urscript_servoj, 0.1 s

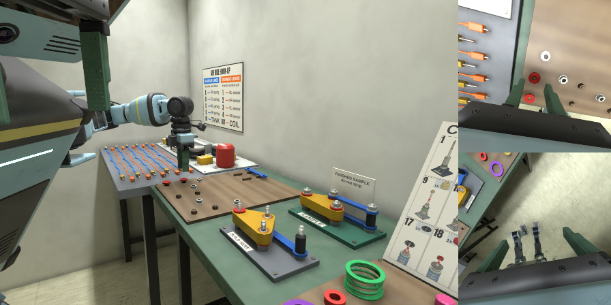R joints 161 39 -83 106 -52 109 -104, 398 -168 311, 0 0 -100, 0 -100 0, 110. L joints 128 109 -86 122 93 -97 47, 307 534 60, 0 0 -100, 55 -83 0, 40. Torso joints 286. Base. Camera 558 -380 317, -9 97 -22, 100 9 -1
servoj([2.8154, 0.6796, -1.4448, 1.8482, -0.9120, 1.9035, -1.8217]) # right
rq_move(0) # right
servoj([2.2326, 1.9000, -1.4934, 2.1341, 1.6284, -1.6946, 0.8252]) # left
rq_move(162) # left
set_torso([0.286])
set_base([0.000, 0.000, 0.0000])

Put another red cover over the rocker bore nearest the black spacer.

servoj([2.2232, 1.9023, -1.5028, 2.1377, 1.6190, -1.6775, 0.8259]) # left
set_base([0.000, 0.000, 0.0001])
